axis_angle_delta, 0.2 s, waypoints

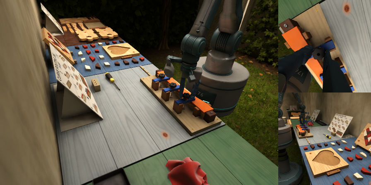R 392 -25 110, 0 0 -100, 42 -91 0, 35. Base. Camera 1054 260 597, -62 -53 -58, -66 75 3

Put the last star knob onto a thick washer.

position: -0.6 -0.1 -0.1; rotation: -0.02 0.02 -1.00 18.5; gripper: 2.5
base: 0.0 0.0 0.0
